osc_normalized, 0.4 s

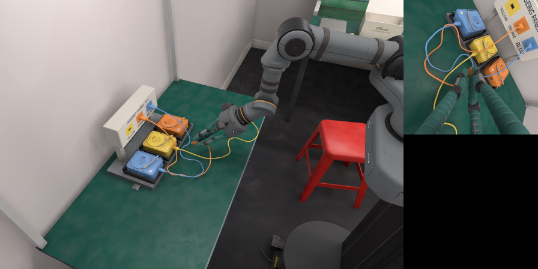R 669 8 86, 71 22 -66, 64 19 75, 15. Camera 373 676 880, 27 -64 -72, -92 -39 -1

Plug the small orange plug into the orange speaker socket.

[0.201, -0.370, -0.112, 0.001, -0.007, -0.364, 1.00]
